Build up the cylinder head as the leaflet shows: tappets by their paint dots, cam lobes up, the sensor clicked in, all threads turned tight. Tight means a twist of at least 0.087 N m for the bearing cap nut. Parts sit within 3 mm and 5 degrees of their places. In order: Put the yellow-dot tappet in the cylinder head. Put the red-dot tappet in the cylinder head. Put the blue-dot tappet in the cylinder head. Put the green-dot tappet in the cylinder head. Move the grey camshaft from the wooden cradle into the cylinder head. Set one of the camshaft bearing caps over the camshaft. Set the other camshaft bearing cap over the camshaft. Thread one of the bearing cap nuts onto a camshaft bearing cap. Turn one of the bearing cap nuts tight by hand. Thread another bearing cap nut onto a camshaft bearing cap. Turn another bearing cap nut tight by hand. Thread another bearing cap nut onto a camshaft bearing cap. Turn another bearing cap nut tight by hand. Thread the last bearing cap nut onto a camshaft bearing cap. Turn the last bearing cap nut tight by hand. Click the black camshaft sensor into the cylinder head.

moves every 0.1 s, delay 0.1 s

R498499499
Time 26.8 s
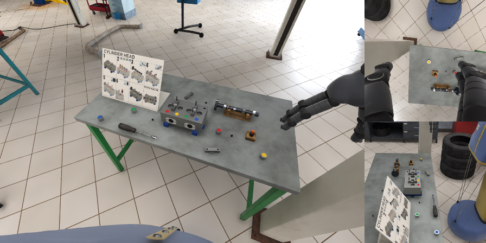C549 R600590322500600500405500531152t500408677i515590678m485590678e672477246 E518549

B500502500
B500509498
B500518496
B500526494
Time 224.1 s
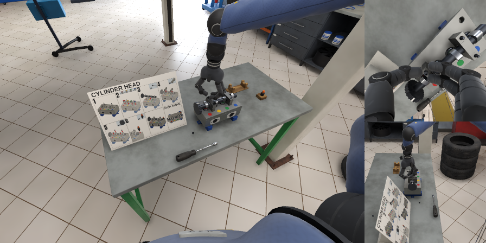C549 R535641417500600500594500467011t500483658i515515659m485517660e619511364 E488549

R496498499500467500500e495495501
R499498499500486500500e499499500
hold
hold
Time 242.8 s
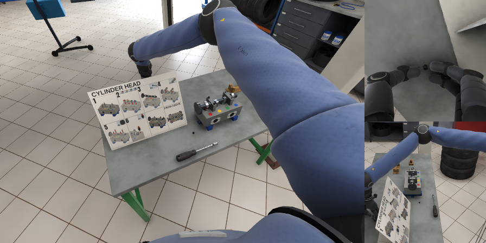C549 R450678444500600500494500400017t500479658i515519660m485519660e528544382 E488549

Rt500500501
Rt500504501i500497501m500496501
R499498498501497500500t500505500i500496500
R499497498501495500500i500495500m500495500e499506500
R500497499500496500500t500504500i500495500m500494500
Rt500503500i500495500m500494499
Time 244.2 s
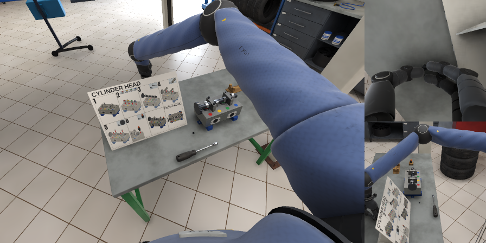C549 R450678444500600500499500400001t500486658i515512660m485508659e529544382 E488549

R505483501500499499500
R517475507500495499500
R530470512500489500500t500505498m500499500
R541469516500483500500e531484503
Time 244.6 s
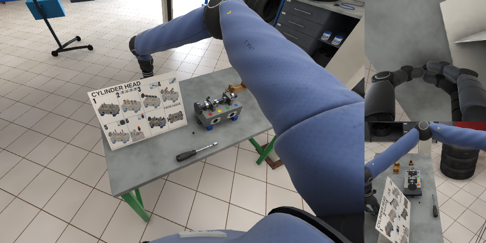C549 R455670447500600500505500400000t500487658i515512660m485506659e532539383 E488549

R546469519500479500500e532484502
R545471519500477500500i500493497m500499500e530487501
R544470519500475499500e527489500
R544471517499473499500e525493500
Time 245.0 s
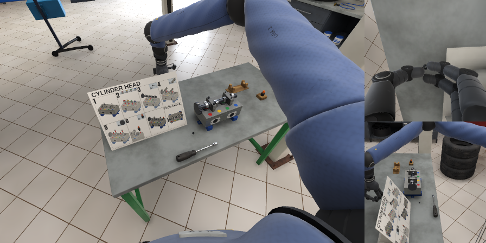C549 R473658455499600501536501407000t500487659i515512661m485506659e547530383 E488549

R544471516499471499500e525489498
R545473513500470500500e527489498
R545474509500470499500e528491497
R546475504500470499500
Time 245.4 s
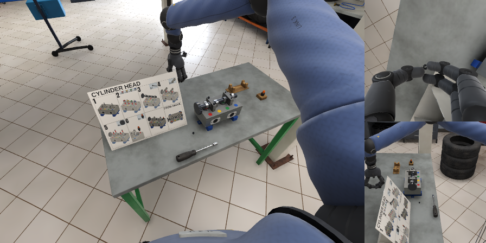C549 R493646462499600501572501430000t500487659i515512661m485505659e561524383 E488549

R546478499500470499500e532487494
R548480494500470500500e538488493
R547483488499470500500e540490491
R547486481500470499500e545495490
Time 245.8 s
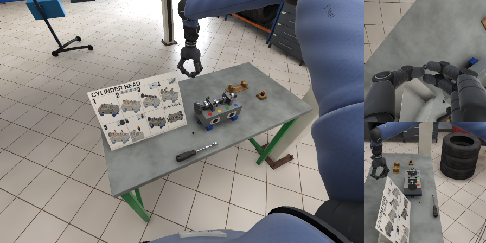C549 R513638461499600501595501469000t500487659i515512661m485505659e577517379 E488549

R546489475500470499500e547495487
R544492470499471500500
R542495465499472500500e547496483
R539497462499474499500e550505482
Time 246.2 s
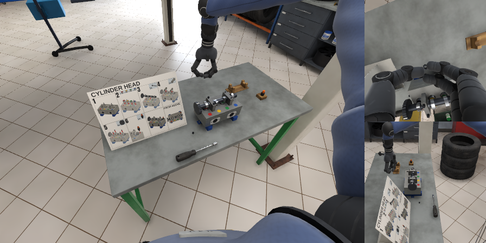C549 R533634451500600501599500512000t500487659i515512661m485505659e599511373 E488549

R540498460499475499500e549503479
R540499460499477500500e546498476
R538499461499480500500e542497475
R532500467499485500500e533499479
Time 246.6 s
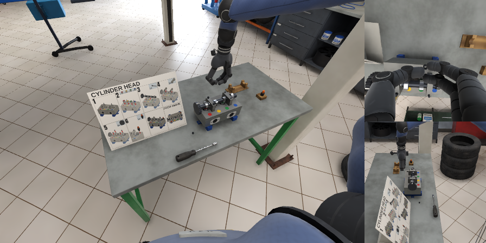C549 R550634434500600501588500547000t500487659i515512661m485505659e622511363 E488549

R523501475499490499500e524502485
R514505484e513504493
R507507491
R502504496499500500500
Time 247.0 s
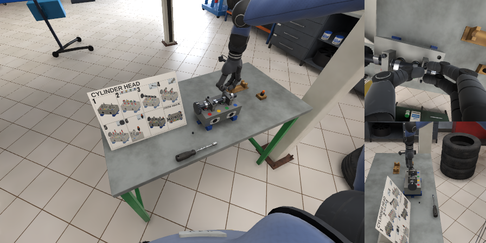C549 R559636426500600501582499558000t500487659i515512661m485505659e633510356 E488549

hold
R500498499
hold
hold
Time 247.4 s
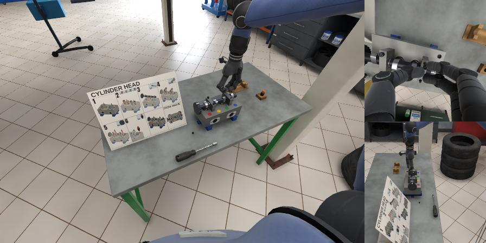C549 R560637425500600500581500558000t500487659i515512661m485505659e634511355 E488549

Rt500504498i500492496
hold
hold
R498500498
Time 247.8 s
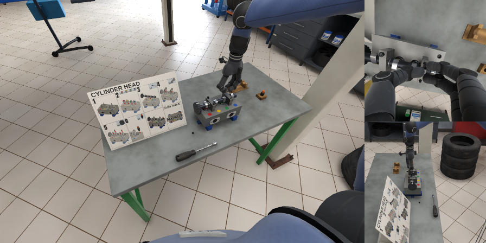C549 R560637425500600500582500558000t500487659i515512661m485505659e634511355 E488549

R498502498
R498503498
R498503498
R498502498
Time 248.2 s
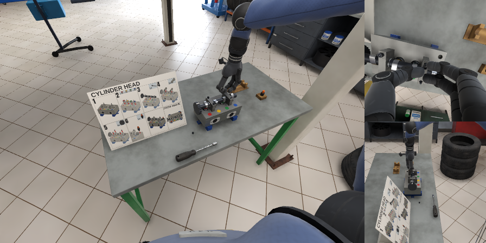C549 R560639425500600500582500558000t500487659i515512661m485505659e634512355 E488549

R499502499
R500502499
R500502498
R499502498
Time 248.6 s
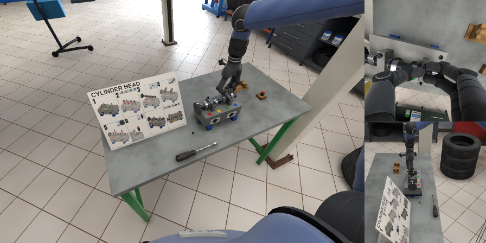C549 R560640425500600500582500558000t500487659i515512661m485505659e634512356 E488549

hold
hold
R497500498500520500500t500506496i500490494m500498498
R496499497500540500500t500507496i500489494m500497498
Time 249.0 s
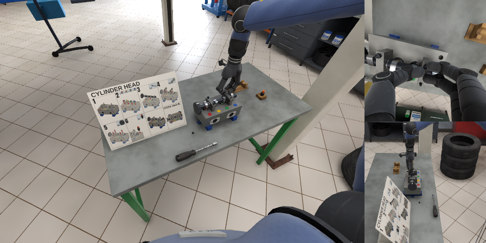C549 R560640425500600500583500555000t500487659i515512661m485505658e634513356 E488549

R495499498500548500500e501511503
R495499499500548500500e500509503
R495499499500547500500
R495499500500549500500t500507496
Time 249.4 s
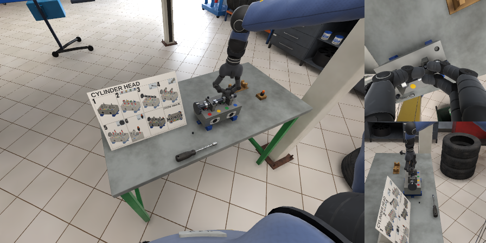C549 R558640425500600500599500489000t500487659i515512661m485503657e635516357 E488549

R495499501500548500500
R496499501500548500500e500510503
R496499502500549500500e499508503
R496499502500550500500e500511503
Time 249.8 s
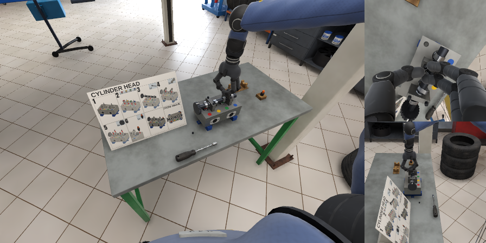C549 R557641425500600500567500426000t500488659i515512661m485503657e635521357 E488549

R497499502500550500500e500512503
R498499503500549500500
R498499503500550500500
R499499503500550500500e501510502
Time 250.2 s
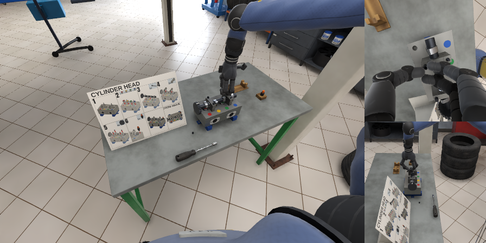C549 R557640427500600500499500400000t500488659i515512661m485503657e635525358 E488549

R500499503500550500500
R500499502501549500500
R501499502501550500500e501510501
R502499502500550500500
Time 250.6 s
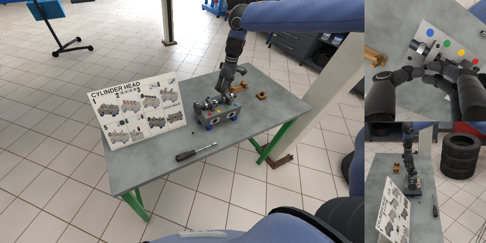C549 R557641428500600500431500428000t500488659i515512661m485503657e636529359 E488549

R502499501500549500500
R502499501500549500500e502508500
R502499500500549500500
R502499499501548500500
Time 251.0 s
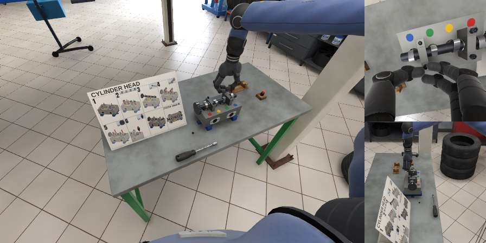C549 R559641429500600500400500493000t500487659i515512661m485503657e637532359 E488549

R502499498501548500500e505510498
R502499498500548500500
R502499497500548500500e503508499
R501499497500548500500
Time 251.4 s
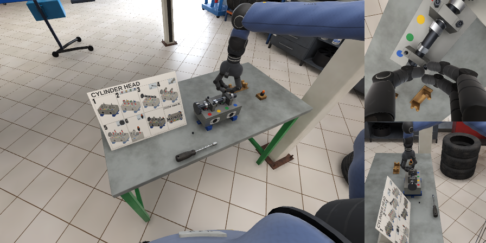C549 R560641428500600500420500560000t500487659i515512661m485503657e639535358 E488549

R501499496500548500500e502504499
R500499496500546500500e500494499
R499499496500545500500e500494499
R499499496500538500500e500500500
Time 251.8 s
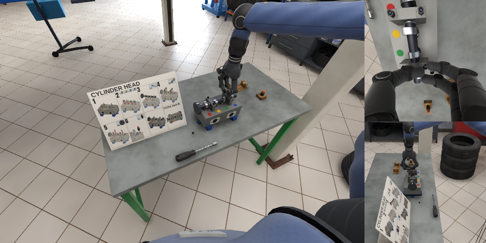C549 R561641427500600500478500598000t500487659i515512661m485503657e640535357 E488549

R499497497500520500500e500499500
R499496498i500489493
Rt500508496i500488493m500499500
hold
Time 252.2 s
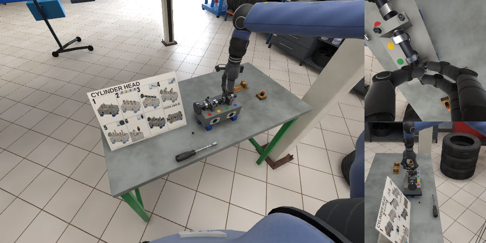C549 R561641426500600500504500600000t500487659i515512661m485503657e640534356 E488549

hold
hold
Rt500508495i500487492m500498499
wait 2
R499498499t500505498i500492496m500499500e499495500
R499499499501498500500t500501499i500498499m500501500e497488500
R499499500500482500500t500499500i500501500m500502500e495486501
